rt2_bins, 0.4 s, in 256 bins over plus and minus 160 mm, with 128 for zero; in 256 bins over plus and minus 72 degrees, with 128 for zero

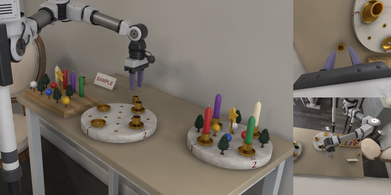R 679 -219 89, 0 -1 -100, -100 -4 0, 42. Base. Camera -397 -1040 575, 76 54 -37, 59 -80 5

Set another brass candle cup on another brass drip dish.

0 132 132 110 128 128 156 158 128 128 128
